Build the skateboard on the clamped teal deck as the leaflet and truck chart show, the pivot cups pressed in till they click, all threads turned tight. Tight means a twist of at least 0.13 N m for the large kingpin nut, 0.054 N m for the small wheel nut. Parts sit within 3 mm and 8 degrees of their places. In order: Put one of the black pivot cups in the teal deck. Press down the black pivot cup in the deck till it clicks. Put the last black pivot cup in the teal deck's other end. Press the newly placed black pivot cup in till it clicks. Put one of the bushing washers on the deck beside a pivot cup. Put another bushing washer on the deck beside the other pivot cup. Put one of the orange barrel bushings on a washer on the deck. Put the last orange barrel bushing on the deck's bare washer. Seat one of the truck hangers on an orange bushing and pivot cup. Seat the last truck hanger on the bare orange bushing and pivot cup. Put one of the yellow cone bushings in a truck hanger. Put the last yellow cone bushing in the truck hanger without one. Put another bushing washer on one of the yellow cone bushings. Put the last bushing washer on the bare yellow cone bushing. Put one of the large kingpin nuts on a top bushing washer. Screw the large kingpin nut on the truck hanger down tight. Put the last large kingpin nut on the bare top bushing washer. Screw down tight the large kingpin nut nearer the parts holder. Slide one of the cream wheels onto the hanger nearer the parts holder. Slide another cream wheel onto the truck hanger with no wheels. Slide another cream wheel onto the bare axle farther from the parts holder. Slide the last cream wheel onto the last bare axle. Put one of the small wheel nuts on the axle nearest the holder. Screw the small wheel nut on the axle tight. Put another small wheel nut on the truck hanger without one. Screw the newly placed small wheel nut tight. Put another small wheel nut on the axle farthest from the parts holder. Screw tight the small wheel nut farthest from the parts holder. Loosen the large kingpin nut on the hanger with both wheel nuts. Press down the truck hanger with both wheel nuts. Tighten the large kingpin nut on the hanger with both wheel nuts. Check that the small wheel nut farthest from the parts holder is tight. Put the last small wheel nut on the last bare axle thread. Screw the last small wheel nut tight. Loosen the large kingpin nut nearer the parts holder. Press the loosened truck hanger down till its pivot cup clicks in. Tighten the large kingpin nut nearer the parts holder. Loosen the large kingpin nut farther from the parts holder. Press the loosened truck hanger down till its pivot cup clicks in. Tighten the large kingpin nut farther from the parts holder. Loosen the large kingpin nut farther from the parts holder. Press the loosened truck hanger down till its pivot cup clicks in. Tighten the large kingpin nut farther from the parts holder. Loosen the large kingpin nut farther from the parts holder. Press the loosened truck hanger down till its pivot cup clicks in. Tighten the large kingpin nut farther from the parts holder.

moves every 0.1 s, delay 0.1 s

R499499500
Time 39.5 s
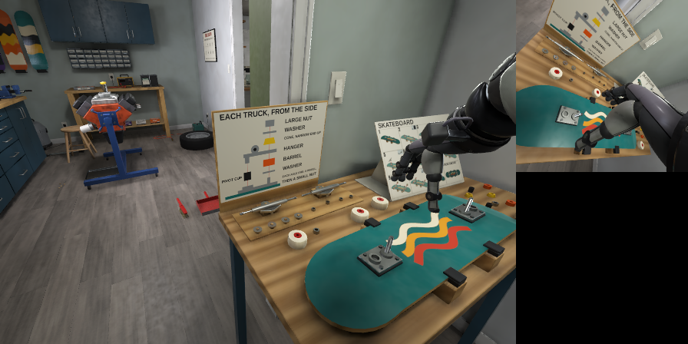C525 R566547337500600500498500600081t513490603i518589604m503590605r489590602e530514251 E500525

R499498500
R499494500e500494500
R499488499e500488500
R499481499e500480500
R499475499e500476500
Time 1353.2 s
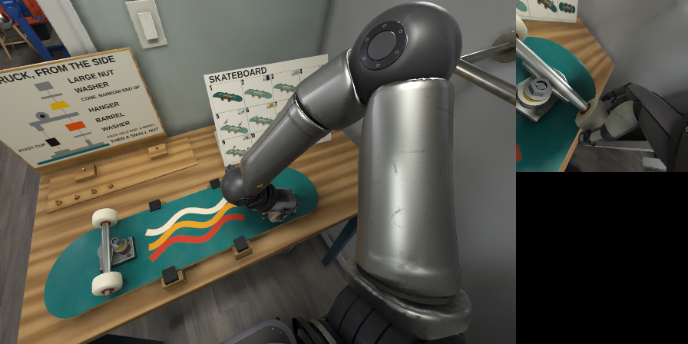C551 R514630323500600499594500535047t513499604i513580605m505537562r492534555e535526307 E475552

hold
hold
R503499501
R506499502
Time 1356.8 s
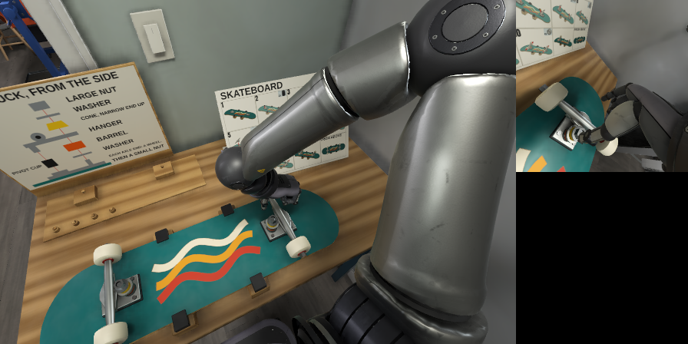C552 R515617321500600499594500535048t513498605i513580605m505537562r492534555e543519298 E475552

hold
hold
hold
hold
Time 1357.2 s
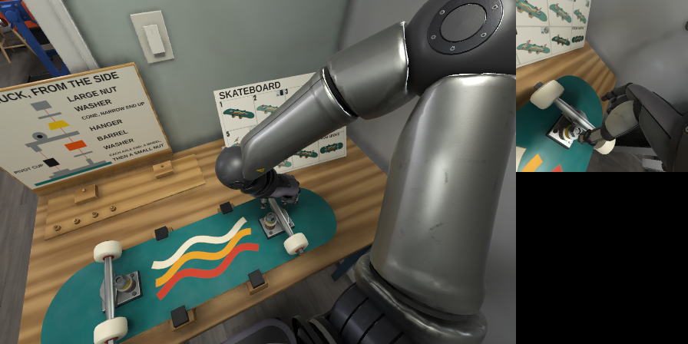C551 R514617322500600499594500535048t513498605i513580605m505537562r492534555e542520300 E475552

hold
R506503500490506504500t500506500i500494500
R512508502480512508500t500511500i500488500
R519511504472517512500t500511500
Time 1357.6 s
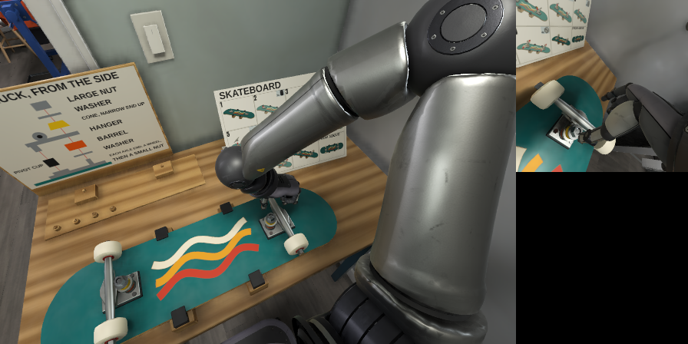C551 R514617323499600497594501534047t513499605i513579605m505537562r492534555e543520301 E475552

R521513504470519513500t500510500i500489500
R521513504469519513500t500509500i500489500
R520513503469519513500t500508500i500495500
R520514502469518513500t500507500i500495500
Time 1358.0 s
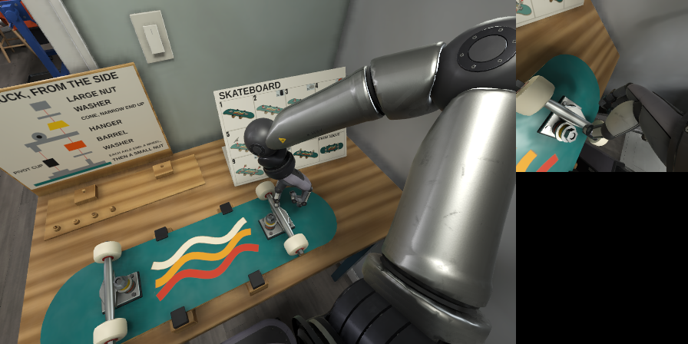C551 R520621323482593467597522510027t513512605i513565606m505537562r492534555e557529305 E475552

R521515502470518513500t501506499i501490498
R522517502470518513500t500501500i500497500
R521518501470519513500t501509498i501491498
R521520501469519513500t499500500i499503501
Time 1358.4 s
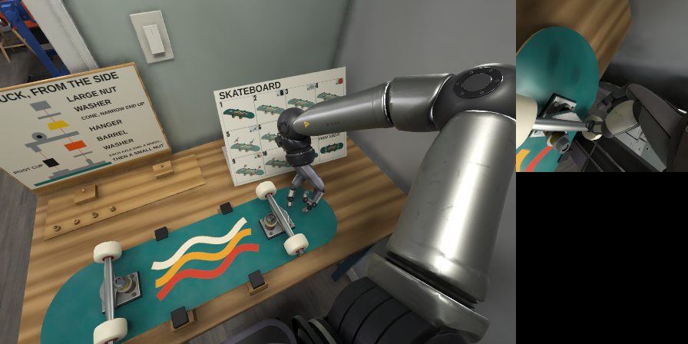C551 R527625323460572443592534479015t513519604i513556605m505537562r492534555e566542309 E475552

R521522500469519513500
R520524500471518512500i499505501
R518524500475516511500
R512517499483511508500t500499500
